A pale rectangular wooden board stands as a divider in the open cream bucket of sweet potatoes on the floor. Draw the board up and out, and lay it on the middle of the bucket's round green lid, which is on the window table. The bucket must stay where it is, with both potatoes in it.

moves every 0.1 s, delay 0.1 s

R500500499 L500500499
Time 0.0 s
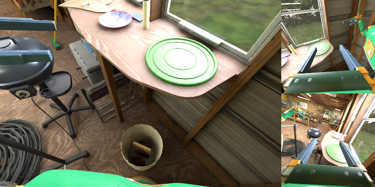C555 R568534287426507567565483574080e595573229 L462533310595517526525503403080e404556256

R501506503498501500500
R502516511495502500500
R502529519491502499500
R501539525488503498500
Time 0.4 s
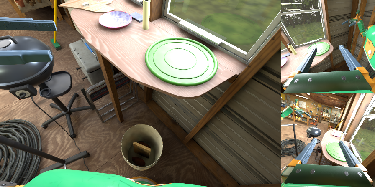C555 R568538290427510567566487574080e595574228 L462533310595517526525503403080e404556256

R499546526486503497500
R497550524486503496500
R494552521485502495500
R491552518485501494500
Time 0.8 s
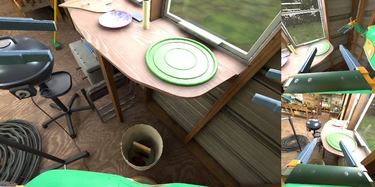C555 R567558301429526566568498574080e594576228 L462533310595517526525503403080e404556256

R488552515486500493500
R485551512487498492500
R483551509487497491500
R481551506488496490500
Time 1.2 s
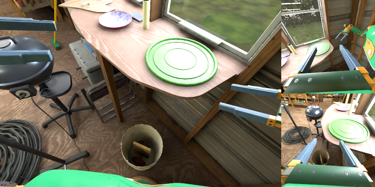C555 R560580308431545556566507575080e594575228 L462533310595517526526503403080e404556256

R478551503489495489500
R476550500490494488500
R476547497491493487500
R475545495492492487500
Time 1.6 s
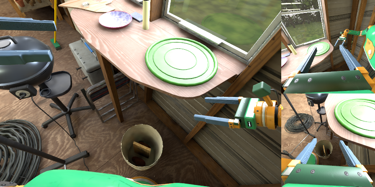C555 R550601309435564542560509579080e596572233 L462533310595518526526503403080e404556256

R475541494493491486500
R475537492495490486500
R477531492497490487500
R480525493498491489500
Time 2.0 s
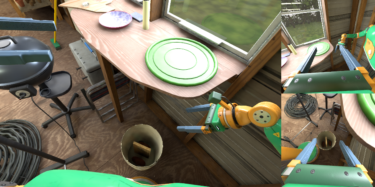C555 R539618307445579527550505587080e593577242 L462533310595518526526503403080e404556256

R485518494499492491500
R490512496500494493500
R495506497500497496500
hold
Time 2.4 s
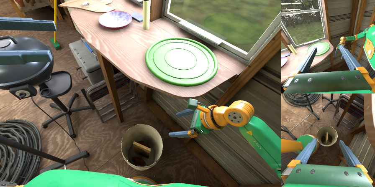C555 R533625305453586521541501591080e588581248 L462533310595517526525503403080e404556256

hold
R501500499
hold
hold
R501501498
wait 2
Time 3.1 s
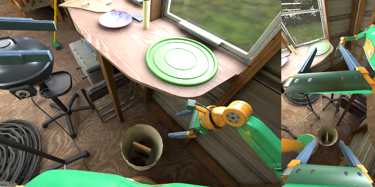C555 R533626305453586520541501591080e588582248 L462533310595517526525503403080e404556256

hold
R500501499
R500503499e498505500 L501503498e500503500
R501507499e498509500 L501507498e500507500
R501510499e499512501 L500510499e500510500
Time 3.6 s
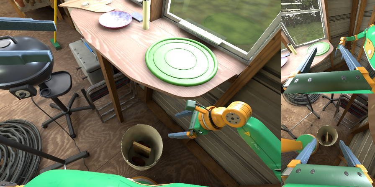C555 R533626305453586520541501591080e587582248 L462533309595517526525503403080e404557256

R500513499e500514501 L500513499e500513500
R500516499e500517501 L501516498e500516500
R500519499e500520501 L501519498e500519500
R501522499e500522501 L501522498e500522500
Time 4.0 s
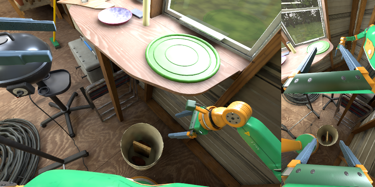C555 R533626305453586520541501591080e587582248 L462533309595517526525503403080e404557256

R501525499e499523500 L501525499e500524500
R501528499e498523499 L501527499e501527500
R500524499e499522500 L501524499e501524500
R500522499e500521501 L500522498e500521500
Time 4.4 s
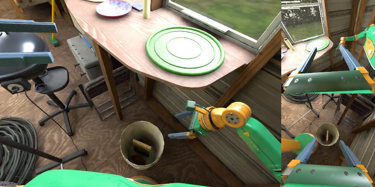C555 R533627305453586520541501591080e587583248 L462534310595517526525503403080e405558256

R501521499e500521501 L500521498e500520500
R501521499e499521501 L501521498e500520500
R500520499e499521501 L501521499e500520500
R500520499e500521501 L501520499e500520500
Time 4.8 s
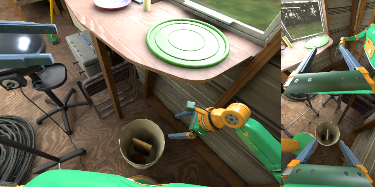C555 R533628305453586520541501591080e587583248 L462534309595517526525503403080e405558256

R500521499e500521501 L501521499e500520500
R501520500e500521501 L501520499e500520500
R501521500e499522501 L500521498e500521500
R500521499e500522501 L500521498e500521500
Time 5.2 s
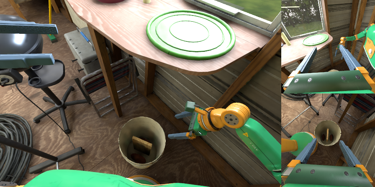C555 R533627305453586520541501591080e587582248 L462534310595517526525503403080e405558256

R500522499e500522500 L501522499e500522500
R501521499e500521500 L501521499e500520500
R501520499e500521500 L501520499e500520500
R500522499e499522500 L501521499e500521500
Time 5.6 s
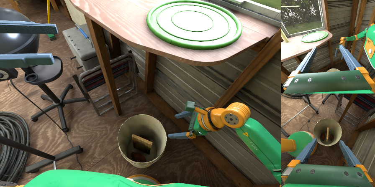C555 R533627305453586520541501591080e587582248 L462534310595517526525503403080e405558256

R500522499e499521501 L500522499e500521500
R500521499e500520501 L500521498e500521500
R501519499e500520501 L501520498e500520500
R501519499e500521501 L501520499e500519500
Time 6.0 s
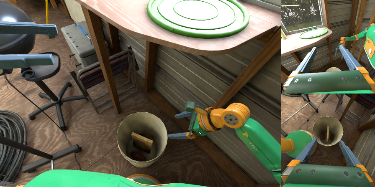C555 R533628305453586520541501591080e587583248 L462535310595517526525503403080e405558256

R500522499e499522501 L501521499e500521500
R500522500e499522501 L500521499e500521500
R500520500e500521501 L500520499e500520500
R501520499e500521501 L501521499e500520500
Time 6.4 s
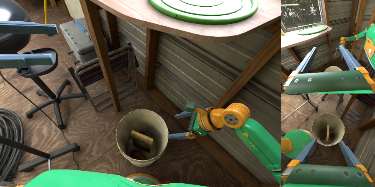C555 R533628305453586520541501591080e587583248 L462534310595517526525503403080e405558256

R501522499e500522500 L501522498e500522500
R500522499e500522500 L501522498e500522500
R500522499e500522501 L501521499e500521500
R501523500e499522500 L500522499e500522500
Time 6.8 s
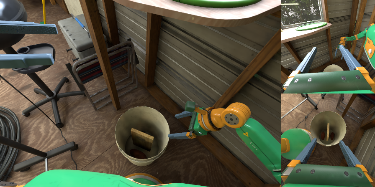C555 R533627305453586520541501591080e587583248 L462534309595517526525503403080e405558256

R501520500e499521501 L500520499e500520500
R500520499e500520501 L501521499e500520500
R500521499e500521500 L501521499e500521500
R500521499e499521500 L500521499e500521500
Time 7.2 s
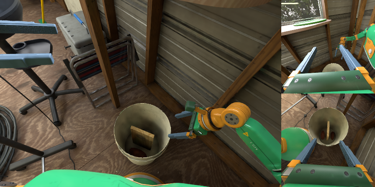C555 R533628305453586520541501591080e587584248 L462535310595517526525503403080e405559256

R500519499e500520501 L500519499e500518500
R501520500e500520501 L501520499e500519500
R501520500e500521501 L501519499e500520500
R500520499e500521501 L501519499e500520500
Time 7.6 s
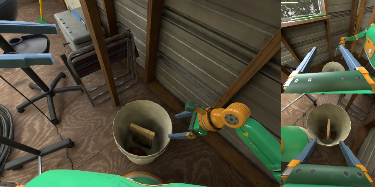C555 R533627305453586520541501591080e587584248 L462535310595517526525503403080e405559256

R500518499e500521501 L500518499e499518500
R500516499e500520502 L500516499e499516500
R500513500e500516502 L501513499e499513500
R501510500e500511501 L501509499e500510500
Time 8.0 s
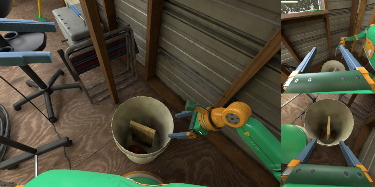C555 R533626305453586520541501591080e587583249 L462533310595517526525503403080e404557256

R501507499e500506500 L500506499e500506500
L500503499
hold
hold
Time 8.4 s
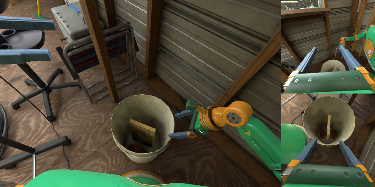C555 R533625305453586520541501591080e587582248 L462532310595517526525503403080e404556256

R494510503500499500496
R487520507500498499500
R480529511500498499500
R475534512501498499500
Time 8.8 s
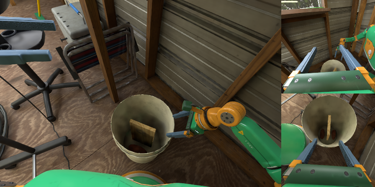C555 R530630306453586519539501592076e584584250 L462533310595517526525503403080e404556256

R476535511501499499500
R479533509
R483530508
R485528507
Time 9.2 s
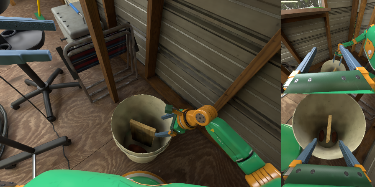C555 R520644311453587518537501593076e574590255 L462533310595517526526503403080e404556256

R486528506
R487528505
R487527506
R487527506
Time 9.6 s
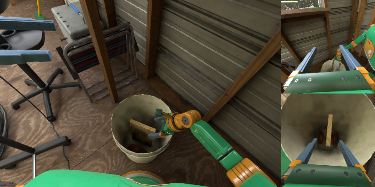C555 R514656313453587518537501593076e566593258 L462533310595517526525503403080e404556256

R488524505
R490520505
R493515504
R495511502
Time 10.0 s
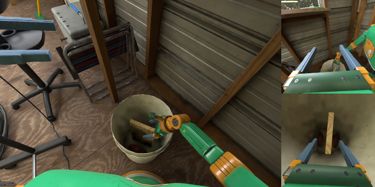C555 R508666316453586518537501593076e556593262 L462533310595517526525503403080e404556256

R498506501
hold
hold
hold
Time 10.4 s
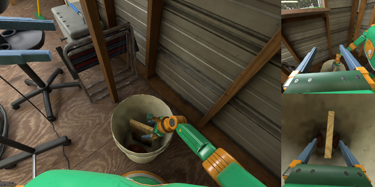C555 R507669316453586519537500593076e553593264 L462533310595517526525503403080e404556256

hold
hold
R500499500
hold
R500499500
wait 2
R500500500500500499460
R500500500500500499460
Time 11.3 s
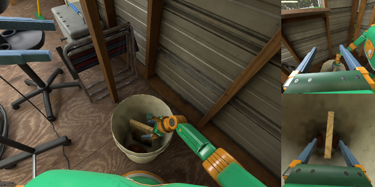C555 R507669316453587519537500593076e553593264 L462533310595517526525503403080e404556256

R500500499500500500460
R500500499500500501460
R500499499500500500472
hold
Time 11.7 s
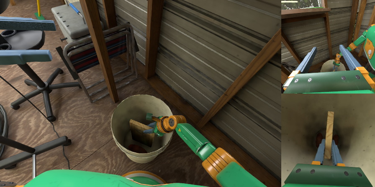C555 R507669316454587518537500593019e553593264 L462533310595517526525503403080e404556256

hold
R501500500
hold
hold
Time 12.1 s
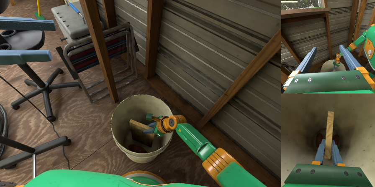C555 R507669316454587518537500593019e553593264 L462533310595517526525503403080e404556256

hold
R500499499
R500496499e499498499 L501497499e500497500
R501493500e499494499 L501493498e500493500
R500488500e499489500 L501489498e500490500
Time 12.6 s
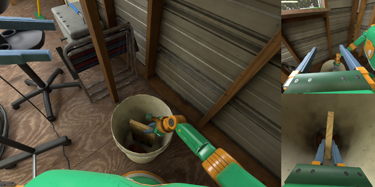C555 R507669316455587518537500593019e553593264 L462533309595517526525503403080e404556256

R500485500e500486499 L501487499e500487500
R500481499e501483499 L501484499e500483500
R500478499501500501500e502481499 L500480499e500480500
R501475500e503479499 L500477498e500477500
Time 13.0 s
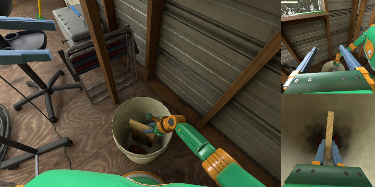C555 R507669316454587518537500593019e553594263 L462533309595517525525503403080e404557256

R501473500e503479499 L501474498e499475500
R500473500e503479499 L501474499e499474500
R499475499e502479499 L501476499e500476500
R500476499e501478500 L501478499e500478500
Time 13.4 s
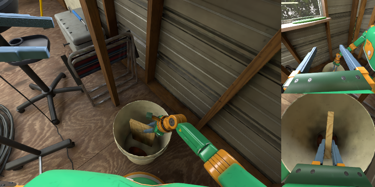C555 R507667316454587519537500593019e554593263 L462531309595518525525503403080e404554256

R501477499500500501500e500478500 L501478499e500479500
R501478499e500478500 L501479499e500479500
R500478499e500478500 L501479498e500479500
R500476500e500478500 L501478498e500478500
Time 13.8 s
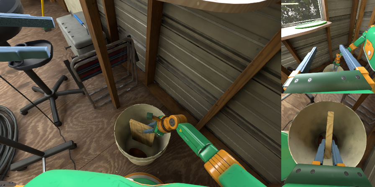C555 R507668316454587518537500593019e554593263 L462531309595517526525503403080e404555256

R500476500e501478500 L501477498e500477500
R500477500e500479500 L501478499e500478500
R501479499e500479500 L501480499e500480500
R501478499e500479500 L500479498e500479500
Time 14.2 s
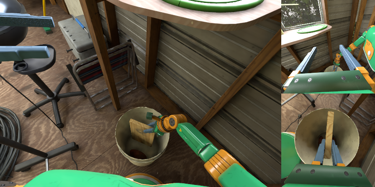C555 R507667316454587518537500593019e554594263 L462531309595517526525503403080e404555256

R500477499e500479500 L500479498e500479500
R500477499e500479500 L501479498e500479500
R500477499e501479500 L501478499e500478500
R501477500e501479501 L501478499e500478500
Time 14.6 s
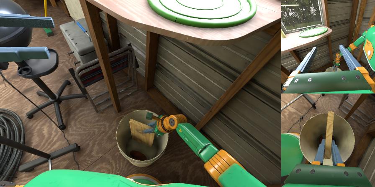C555 R507667316454587518537500593019e554594263 L462531309595517525525503403080e404556256

R501478500e500479501 L501479498e500479500
R500479499e499479500 L501480498e500480500
R500479499e499479500 L501480498e500480500
R501478499e500479500 L501479498e500479500
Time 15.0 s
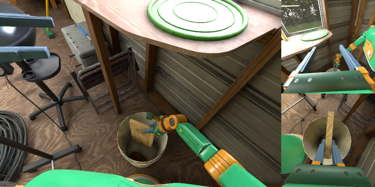C555 R507668316454587519537500593019e554594263 L462531309595517526525503403080e404556256

R501477499e501479500 L501478499e500478500
R500477499e500479500 L501479499e500478500
R500477499e500479500 L501478498e500478500
R500478499e500478501 L501479498e500480500
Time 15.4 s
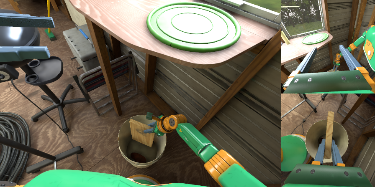C555 R507668316454587518537500593019e554594263 L462531309595517525525503403080e404556256

R501478499e500478501 L501479498e500479500
R501478500e499478501 L501479498e500479500
R501477500e499479500 L501479498e500478500
R500476499e501479500 L501478498e500478500
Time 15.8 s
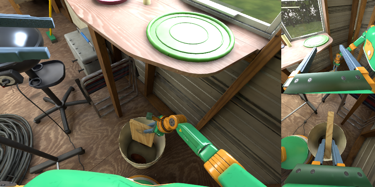C555 R507668316454587518537500593019e554594263 L462531309595517526525503403080e404556255

R500477499e501479500 L501478498e500478500
R500478499e500479500 L501479498e500478500
R501478499e500479500 L501479499e500479500
R501478499e500479500 L501479498e500479500
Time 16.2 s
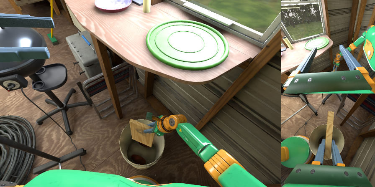C555 R507668316454587519537500593019e554594263 L462531309595517525525503403080e404556255

R501477499e500479500 L501478498e500479500
R500477499e500478500 L501478498e500478500
R500478499e499478501 L501479498e500479500
R501481499e497478502 L501483498e501482500
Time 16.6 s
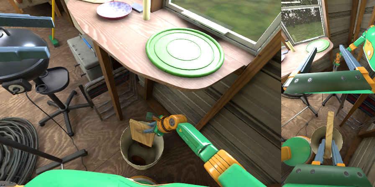C555 R507668316454587519537500593019e554594263 L462531309595517526525503403080e404556255

R501484499e496479502 L501486498e501486500
R500488499e497485502 L501489498e500489500
R500491499e498491502 L501492498
Re500497501
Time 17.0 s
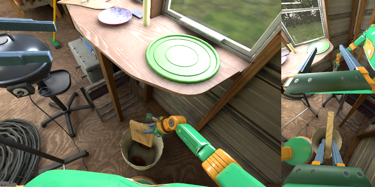C555 R507670316454587518537500593019e553593263 L462533309595517526525503403080e405557255

hold
hold
hold
R499489498499503504500
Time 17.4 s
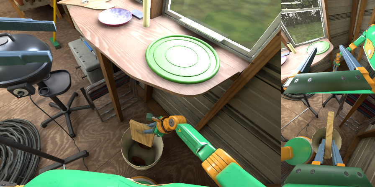C555 R507669316454587518537500593019e553593263 L462533309595517526525503403080e405557255

R497478497498506508500
R493468494497508512500
R490461491495509514500
R489457489494509515500
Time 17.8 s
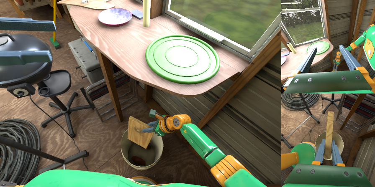C555 R505660314445581519545510589019e558594259 L462533309595517525525503403080e405557255

R488455489494509516500
R488453489493509516500
R489452489492508516500
R491451491493509516500
